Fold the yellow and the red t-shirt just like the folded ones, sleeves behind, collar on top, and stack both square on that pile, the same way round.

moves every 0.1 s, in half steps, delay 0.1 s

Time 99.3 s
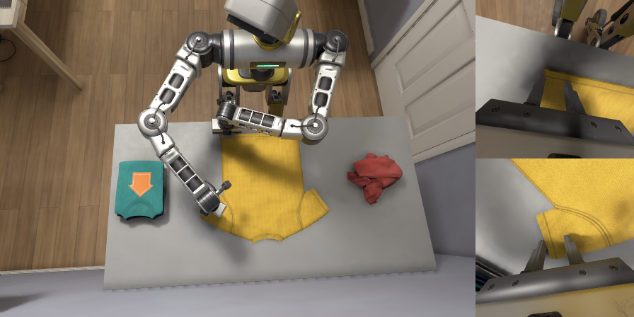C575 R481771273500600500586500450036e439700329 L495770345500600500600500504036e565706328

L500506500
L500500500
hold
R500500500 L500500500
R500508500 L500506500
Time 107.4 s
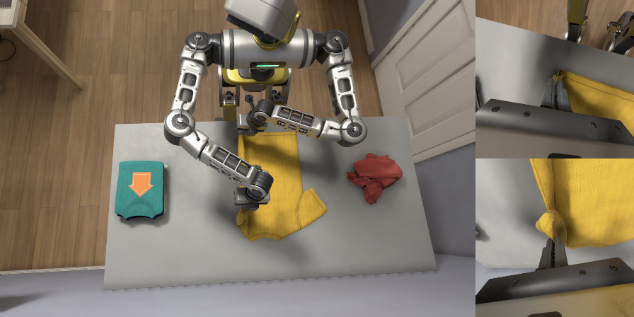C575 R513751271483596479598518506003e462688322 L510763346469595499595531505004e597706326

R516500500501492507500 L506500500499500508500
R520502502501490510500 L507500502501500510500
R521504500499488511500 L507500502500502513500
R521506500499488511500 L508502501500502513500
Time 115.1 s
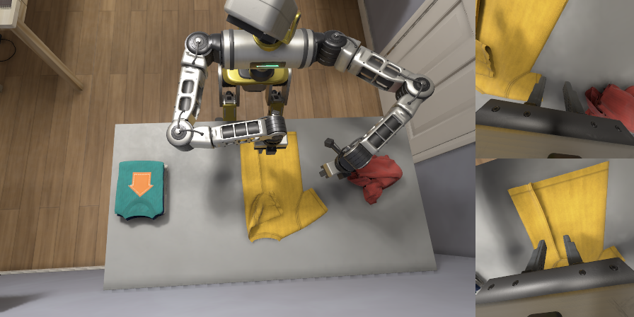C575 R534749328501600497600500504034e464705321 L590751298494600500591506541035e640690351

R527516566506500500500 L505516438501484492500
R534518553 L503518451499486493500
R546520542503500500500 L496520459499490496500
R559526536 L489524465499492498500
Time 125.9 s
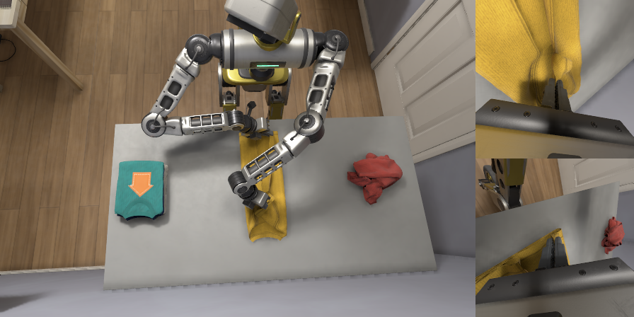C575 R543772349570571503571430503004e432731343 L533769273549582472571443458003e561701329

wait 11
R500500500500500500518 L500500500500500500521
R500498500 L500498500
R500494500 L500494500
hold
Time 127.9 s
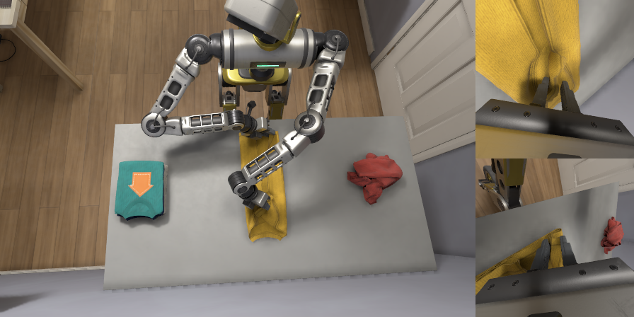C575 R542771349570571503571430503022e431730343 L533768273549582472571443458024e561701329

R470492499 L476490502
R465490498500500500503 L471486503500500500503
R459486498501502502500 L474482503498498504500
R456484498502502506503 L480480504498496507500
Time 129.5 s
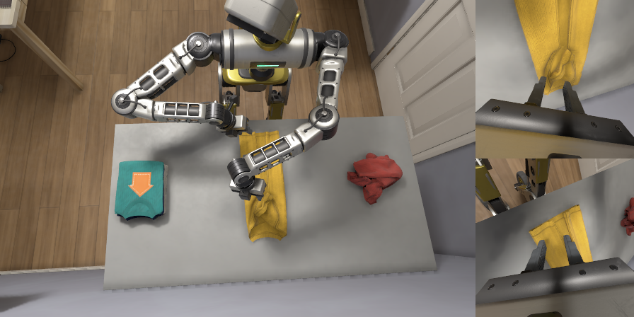C575 R514755344551586502585449487035e414709351 L521748279528593476592467478034e569688327

L498492504
hold
hold
hold
R499500498500502500500 L508500501501496504500
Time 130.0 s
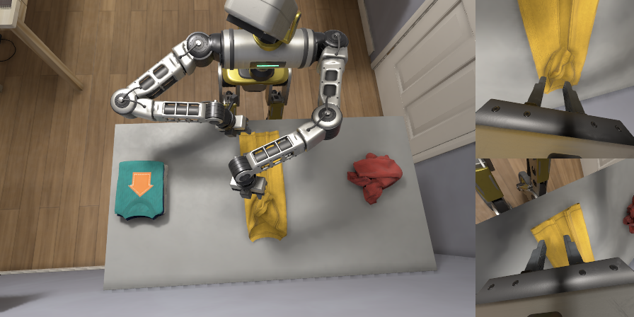C575 R514754344550586502586450486035e414709350 L521747280527593476592468479034e569687327

R499500496503504500500 L517500504501492507500
R498500494506506500500 L529500510502486509500
R498502491506510500500 L537498513502482512500
R497502490506512500500 L544498515502478514500
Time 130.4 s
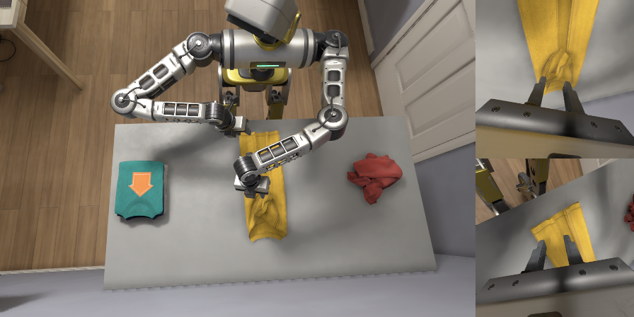C575 R513754343550586503585451482035e414709351 L525747281524595478595473486034e578686326

R497502490508514501500 L548498517503476516500
R495504491508514501500 L551500520504474517500
R495504491508514501500 L549500521504474517500
R498504491508516501500 L545500522503474516500
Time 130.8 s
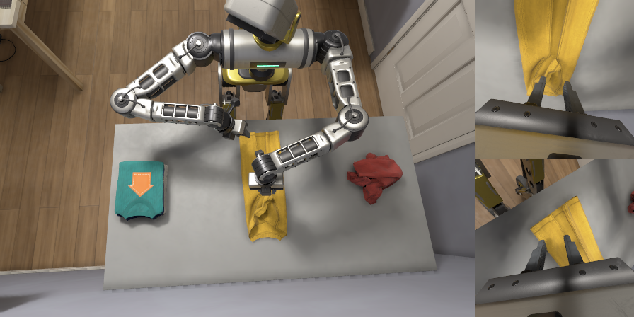C575 R513755341550586503583453471035e414709351 L536747285515597484599485503034e594686326

R498502491508516501500 L542498522503474516500
R499502493507514499500 L541500523504474517500
R498504494507514499500 L538500526504474517500
R498504494510514499500 L535500526503474516500
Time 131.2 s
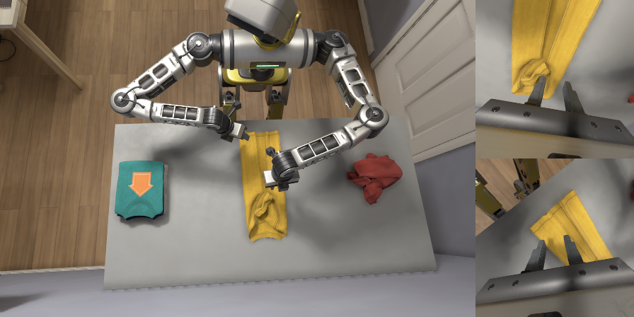C575 R512755339551586502579455459035e413709352 L545747290506599488598497522034e608687329

R498504494510514499500e500494500 L531498524503474516500
R500504494508514501500 L526500525504474517500
R499504496508514501500 L525500526504476517500
R500504497508514501500 L520500527503476516500
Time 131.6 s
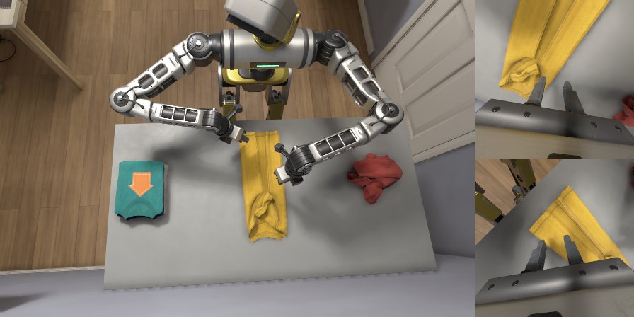C575 R512756338551586503574458448035e413709352 L551746296495599490591509540034e619689334

R499504498508514501500 L515500527503474516500e542500525
R499504498507514499500 L510500528504474517500
R499504498507516499500 L508498528504474517500
R502504499510516499500 L503500529506474516500
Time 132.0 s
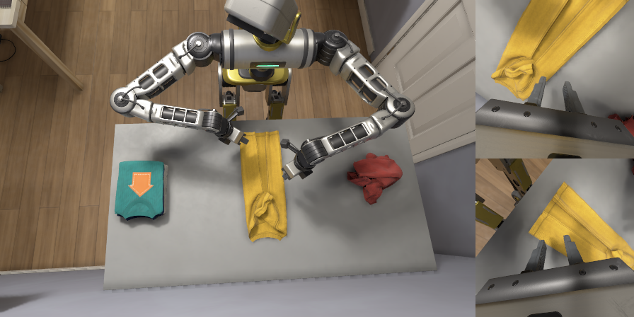C575 R512757337551586502568461438035e413709352 L554746301485598490580518557034e628690339

R502506499510516499500 L500500528507474515500
R503506500512518498500 L496502529509476514500
R501504502513520500500 L491502533512476514500
R503502500513520500500 L490506537513476512500
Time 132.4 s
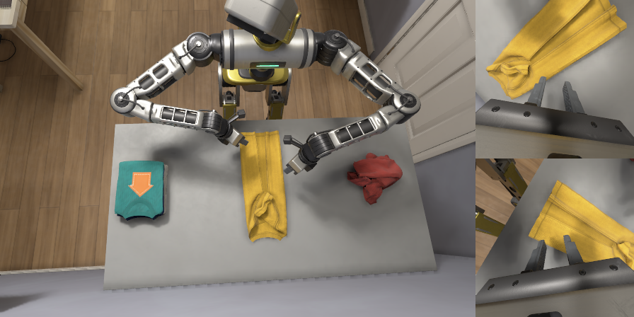C575 R512758337552585503559466426035e413710353 L554746308476597492566523572034e633692343

R504502502513520500500 L489508540513476512500
R505504503514520498500 L491510542514476514500
R507504505514520498500 L489512543514476514500
R508504504512520498500 L488514544513474512500
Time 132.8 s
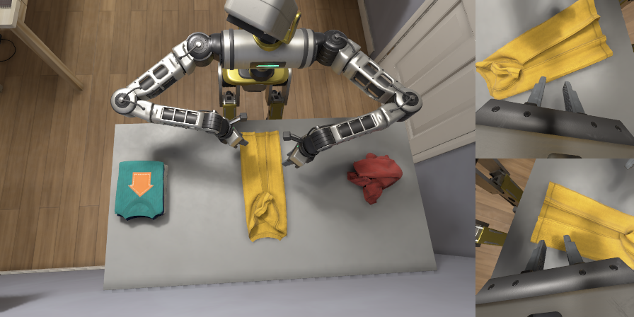C575 R513759338553585504547474415035e413711352 L551748316467594497550520584034e636695346

R509504505512520498500 L486516546512474514500
R508504506514520498500 L487518547512476514500
R508504506514520498500 L489522546513476512500
R508506506513520500500 L487524547514476514500
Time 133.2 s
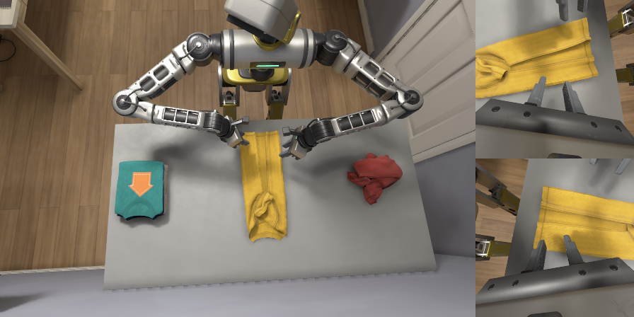C575 R515760339555584504533482407035e414713352 L549752326459591498531516594034e640698350

R506508508513520500500 L489526546514476514500e518514521
R505508509513520500500 L490528545513476512500
R505508509513520497500 L489528543512476514500
R505512509513520497500 L491532542512474514500
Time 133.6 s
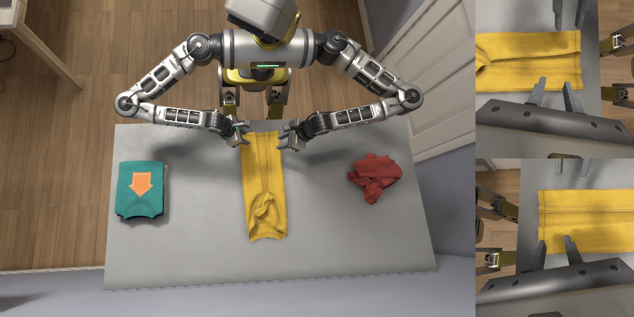C575 R516761340556583503519491402035e414714352 L546757336450587499512509599034e644702355

R503514510512520498500 L491534539513476512500
R500520513510516499500 L494536534511482509500
R499528514507510499500 L498538528506488508500
R499532514503504500500 L498538520
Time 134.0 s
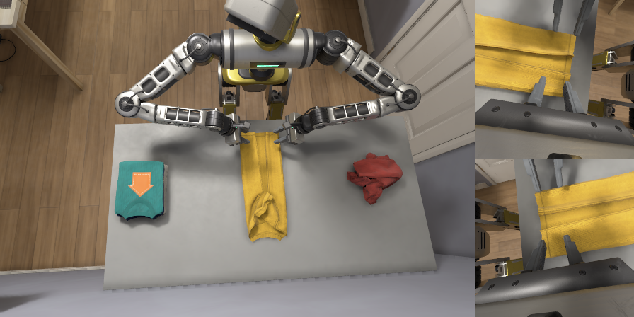C575 R517765343557582503506499400035e414717354 L545765344444582497496501600034e646709359

R499532511 L499532514
R501520507e500504500 L500520506
R500508503
hold
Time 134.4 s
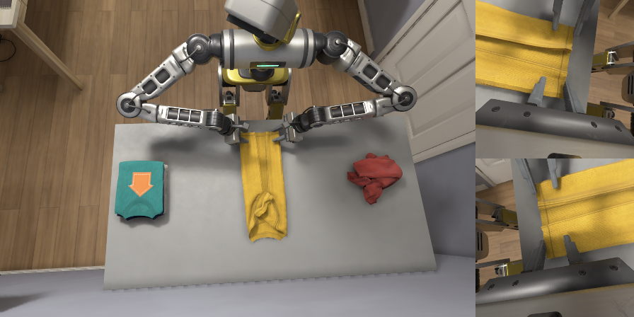C575 R517770345557582503505500400035e414719355 L545770346443582496495501600034e646711360

hold
hold
R500506497 L500506500502500499500
R500512497 L500510500
R499514498 L500514500
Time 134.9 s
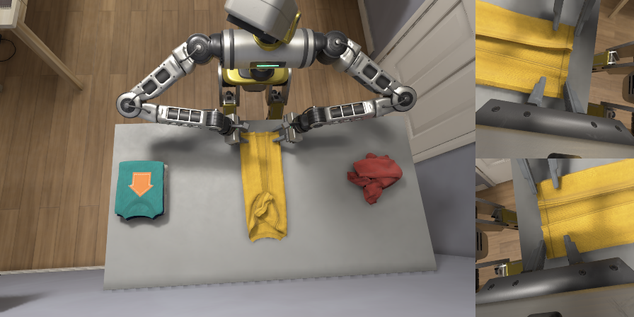C575 R517771345557582503505500400035e414719355 L545771346443582497495500600034e646712360

R500512500 L500512500
L500508500
hold
R500500500500502500500
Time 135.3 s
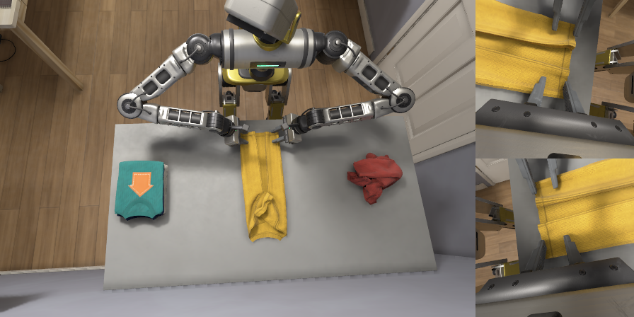C575 R516773345557582503505500400035e414720355 L545773346443582497495500600034e645713360

hold
hold
hold
R500502500 L500502500
R500504500 L500504500
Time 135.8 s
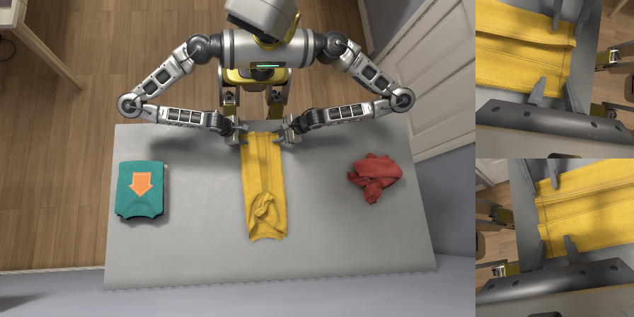C575 R516773345557582502504500400035e414720355 L545773346443582497495500600034e645713360

L500506500
L500506500
R500504500 L500506500
L500506500
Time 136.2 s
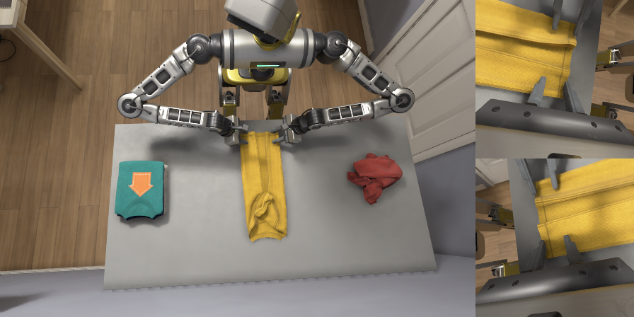C575 R516774345557582502504500400035e414720355 L544774346443582497495500600034e645713360

hold
R500504500
R500504497 L500506497
R500506494500500500494 L500506494502500499495
R499504493 L501506492
R499504493501500502490 L501506492500500500494
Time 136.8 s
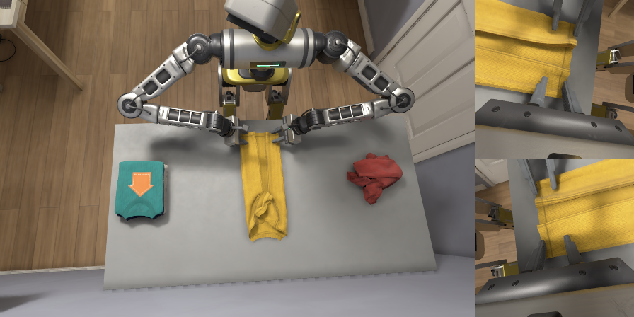C575 R517774344558582502505500400029e414720355 L544774345443582498495499600029e645713360

R501506492 L501504492
R501506492500500500491 L502506493500500500493
R499504490 L501506492
R498504491498500501494 L501506492500500497494
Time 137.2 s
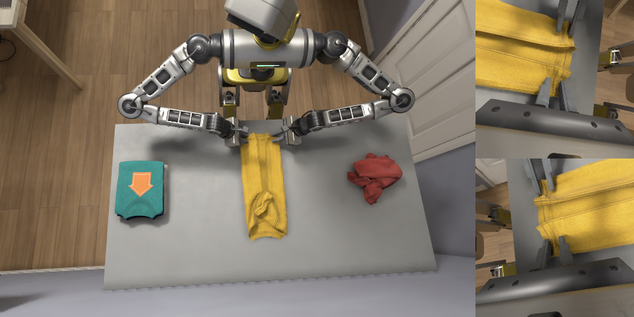C575 R517774343558581503505500400017e414720355 L544774344442582498496499600017e645713360

R499504490 L501506492
R499506493501500502496 L502506490499500498496
R499506493 L502506490
R498504491 L502506490
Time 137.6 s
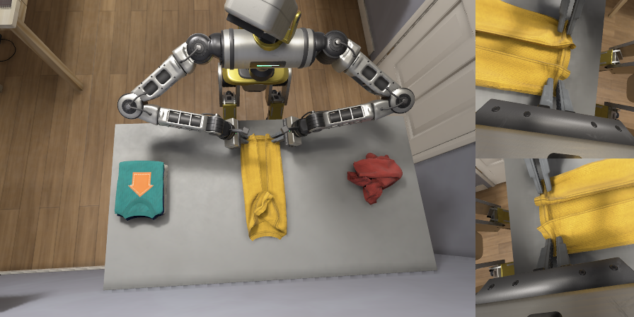C575 R517774342558582503505501400008e415720354 L545774343443582498496500600008e645713359

R499504493
L500506494
hold
R500506497
L500508497
hold
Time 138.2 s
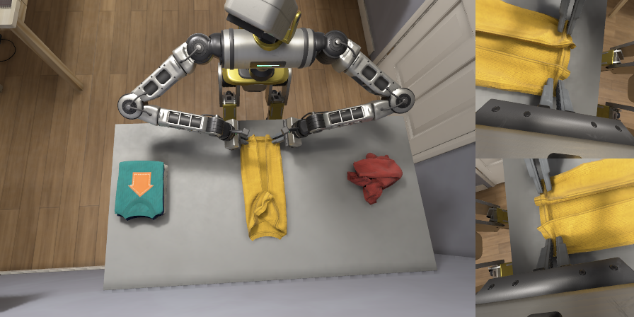C575 R517774341558582503505500400008e415720354 L545774342443582498496500600008e645713359

L500506497
hold
hold
hold
R499504498
hold
R499506498
hold
hold
hold
hold
hold
hold
hold
hold
hold
hold
hold
hold
hold
hold
hold
L500508497
hold
L500506497
hold
hold
hold
hold
hold
hold
hold
hold
L500508497
hold
L500506497
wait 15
R500500494498502501500 L502500493
R501494489 L501492489
R500482482 L500482482500498500500
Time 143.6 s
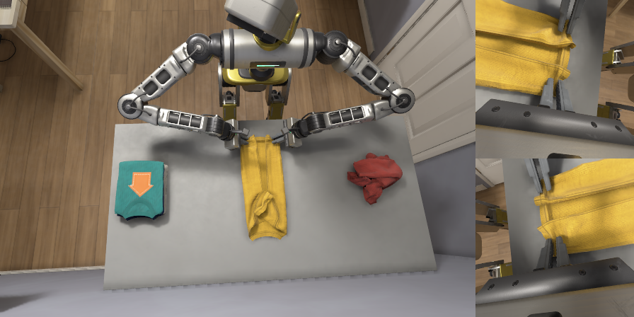C575 R517773340557582502504500400008e415720354 L545773341443582498496500600008e645712359

R499472477 L501470476
R501464470 L501462470
R503460466 L502458465
R503458463 L500458463
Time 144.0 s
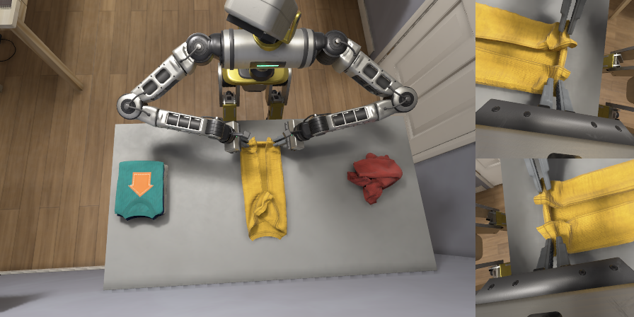C575 R517766334557582502504500400008e416716351 L545766335443582497495500600008e645708357

R500458463501500502500 L500460463
R502460462 L502462462503500500500
R502462462506500500500 L503462461506500500500
R502464462506500500500 L502462462507500499500
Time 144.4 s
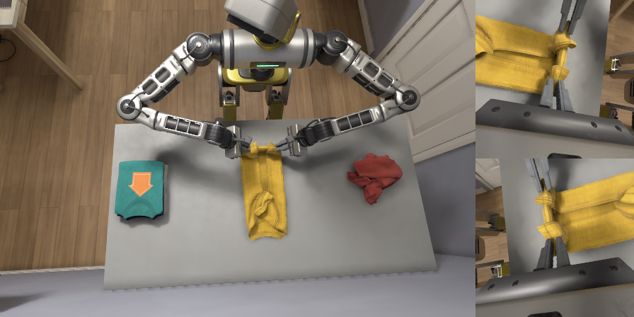C575 R517757326557582504504502400008e418713348 L546757327443582499495498600008e643705355

R502462462506500500500 L502462462506500500500
R503464461506500500500 L501462460507500502500
R502464459507500499500 L502464459507500502500
R502464459507500499500 L502466459506500500500e483482480
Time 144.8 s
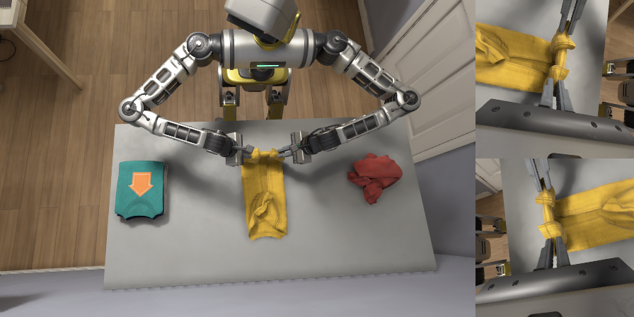C575 R518749318557582508504507400008e421710343 L546749319442582503495493600008e641702351

R501464457506500500500 L502466459504500499500
R502464456504500502500 L501464457504500499500
R502466456504500502500 L501464455504500502500
R503466453503502500500 L503464453504500502500
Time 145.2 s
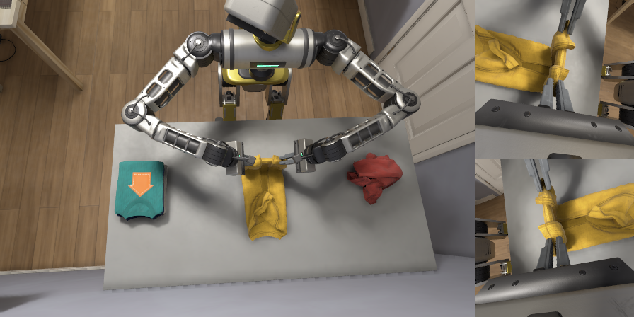C575 R518741309556582511504510401008e426707338 L546742310442581506495489599008e637699347

R503468453504502499500 L503468453503500500500
R503474453504500499500 L503476453504500499500
R501484455503500500500 L501484455
R501494470 L501492470
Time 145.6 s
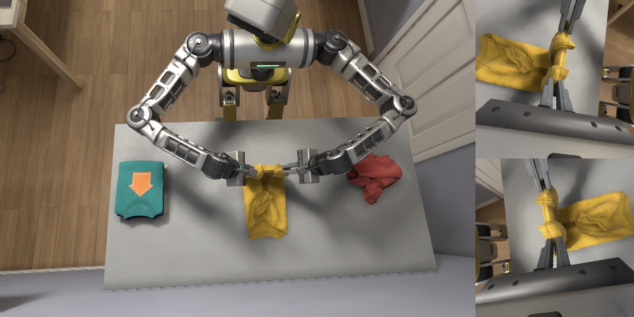C575 R519736299556582513504513401008e431705334 L547736300442581509495486599008e632697343

L501498492500498500500
R500500500500500500500 L500500500
hold
R500500500
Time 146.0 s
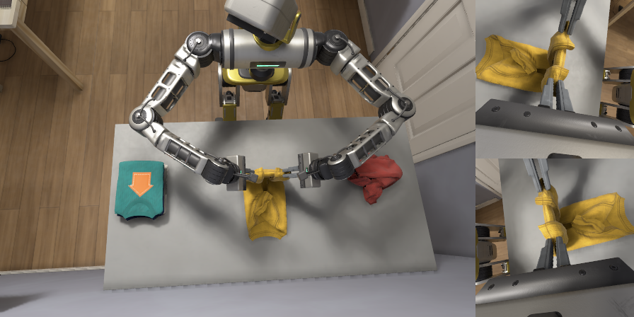C575 R519736297556582513504513401008e432705333 L547736298442581508495486599008e632697342

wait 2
R501502492 L499502493
R501506483e506492495 L501506483
R501510473e515498490 L502510472500502500500
R500512463497500500500e518500487 L502512465497502500500
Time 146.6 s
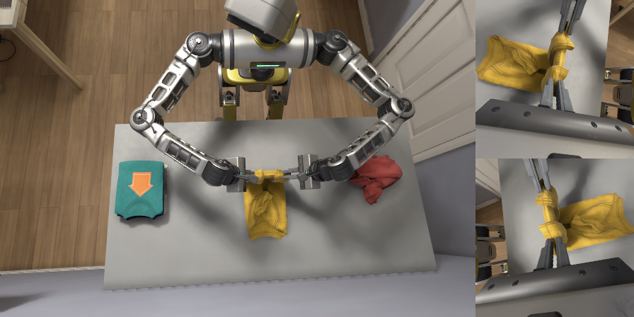C575 R519736295556582513504513401008e433705332 L547737296442581508495486599008e630698341

R501516455e522504486 L501516457e476506484
R501520452497500500500 L501520452497500500500e475504482
R503522451 L503522451
R503526453497500500500 L503526453497500500500
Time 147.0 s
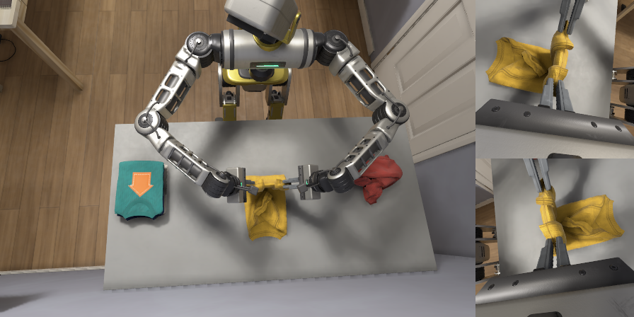C575 R519740285557582512504512401008e439706329 L547740287442581507496488599008e625699337

R504526455 L503526453497500500500
R502528456494500500500 L501528455494500500500
R502532456494500500500 L501532457494500500500
R501534457494500500500 L502534459494500500500
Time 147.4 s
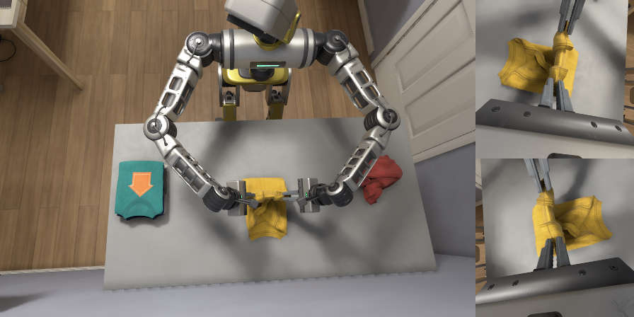C575 R520746276557582510505509401008e445708327 L548746277442582506496490599008e619702333

R502538459494500500500 L502538459494500500500
R501540460494500500500 L502540459494500500500
R502540462494500500500 L502538462494500500500
R502538462494500500500 L502538462494498500500
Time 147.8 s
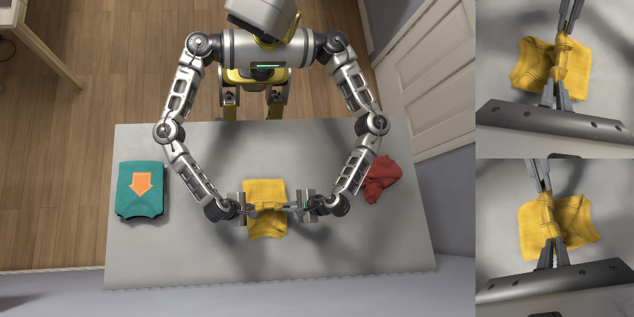C575 R520754267557582508505506400008e452711325 L548754268443582503496494600008e611706331

R502540462494500500500 L502540462494498500500
R502540462496502501500 L502540462494500500500
R501536467496502501500 L501536467494500500500
R501530470496500501500 L501530470
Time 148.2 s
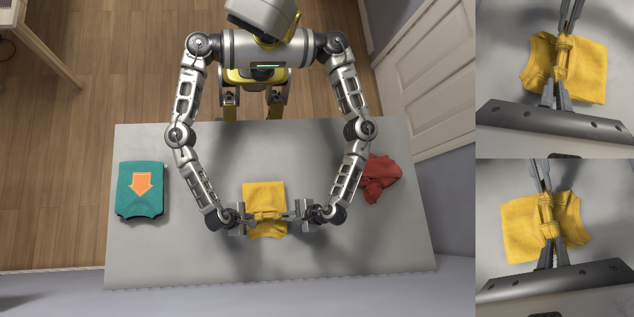C575 R521762259557582505504503400008e462713323 L548762260443582500496498600008e602710328

R499522477496500501500 L502524477497500500500
R501516486497500500500 L500516484497500500500
R499508493 L501508492
hold
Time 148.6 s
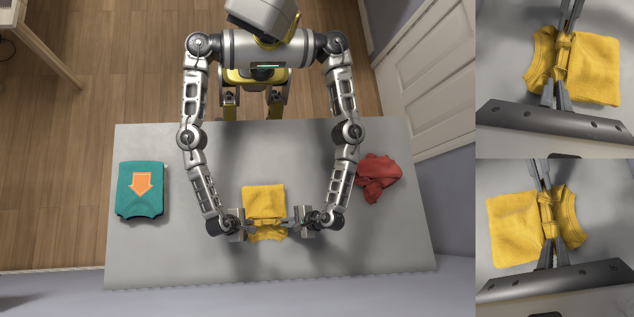C575 R521767255557582503505500400008e469713322 L549767256443582498496499600008e595711327

L500500500
hold
hold
hold
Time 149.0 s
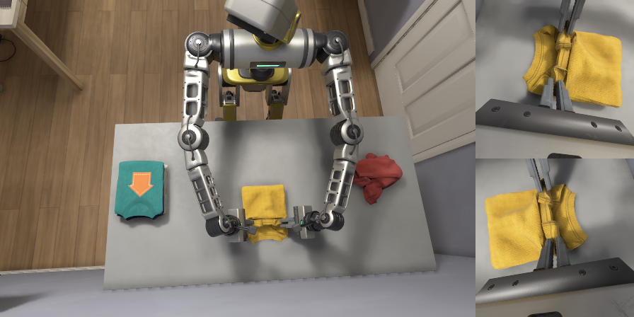C575 R521767255557582503505500400008e469713322 L549767256443582498496500600008e595711327

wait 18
R500500494497500500500 L502500496497500500500
R501500492496500501512 L501498492496500501512
R502498490494500500500 L499498490494500500500
R502498490494500500520 L499498490494500500510
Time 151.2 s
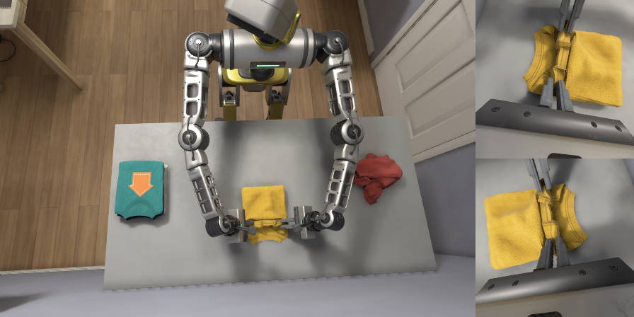C575 R521767254557582501505498400020e469713322 L549767255443582496496502600020e595711327

R499498490494500500500 L502498490
R501498489494500500500 L502498490496498501500
R501498489494500500500 L499498490494500500500
R501498486494500500500 L501500486494500500500
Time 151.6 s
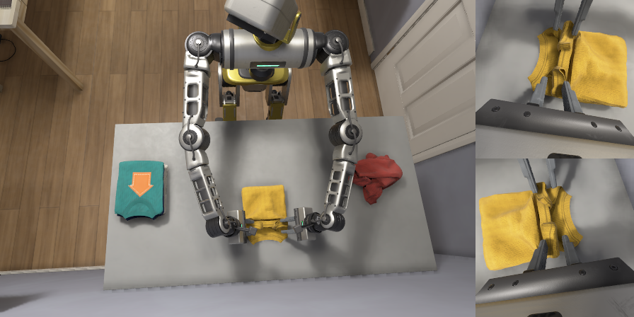C575 R521766252558582498505494400030e470713322 L549766253443582493495505600030e595711327

R500500482492500499500 L500498482492500499500
R502500477490500501500 L499500477489500499500
R502500475487500500500 L502498475486500499500
R501498473486500499500 L502498475486500499500
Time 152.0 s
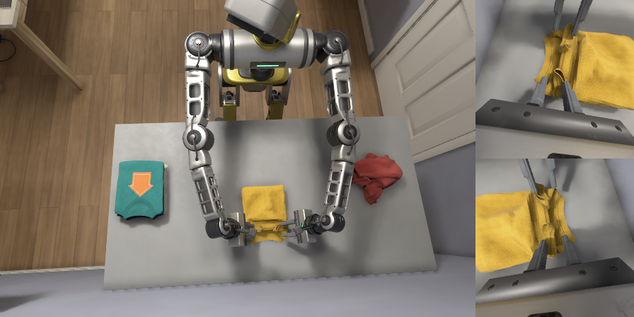C575 R521766248558581493505488401030e476711322 L549766249443581488496512599030e590711326

R498498476484500500500 L503496476486500499500
R502494480484500500500 L499496480484500500500
R498496486484500500500 L500496484484500500500
R501494492487502500507 L502494493487498497507
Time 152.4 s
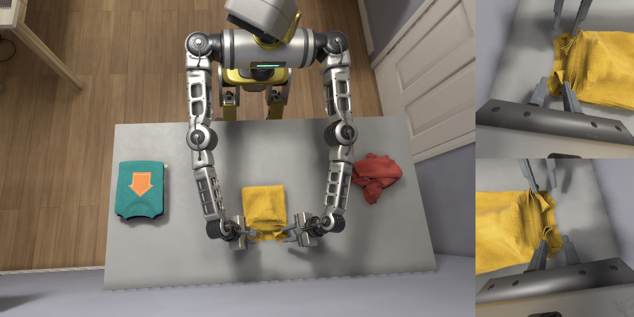C575 R521765243558580484505477403030e472712322 L549765244443580479496523597030e593711327

R499488498493502504500 L504486499493498495500
R497478503499502508506 L508478504501498492506
R495468507503502510500 L511470507502498490500
R495462509503502510505 L516462510502498490505
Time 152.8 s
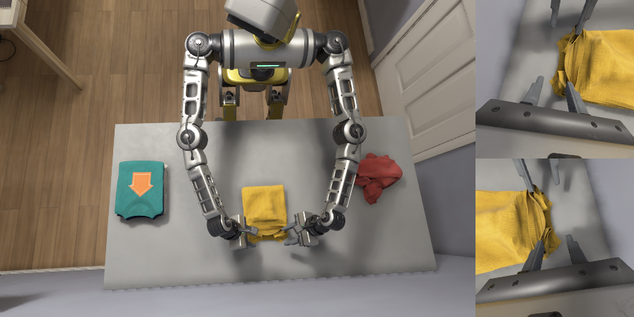C575 R521762243554582480505473404043e467710322 L550762244447581475496526596043e599708327

R496458511502502509500 L519458513504498492500
R496460514501502507500 L517460514504498492500
R496468511501502504500 L512470511503498495500
R496478508501502504500 L508476509502498496500
